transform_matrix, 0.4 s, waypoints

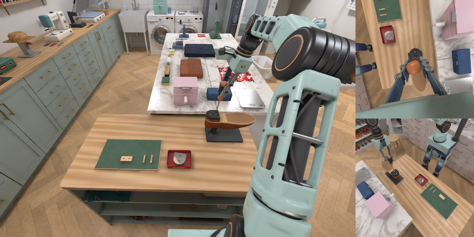R 638 -70 343, 5 24 -97, 99 9 7, 32. Base. Camera 1 136 765, 72 1 -69, 2 -100 0
matrix: -0.105 0.993 0.049 0.638 0.968 0.091 0.236 -0.070 0.230 0.072 -0.971 0.343; gripper: 0.032
base: 0.000 0.000 0.000

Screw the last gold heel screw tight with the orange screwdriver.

matrix: 0.259 0.956 0.138 0.638 0.934 -0.284 0.216 -0.068 0.246 0.072 -0.967 0.339; gripper: 0.000
base: 0.001 0.001 0.000
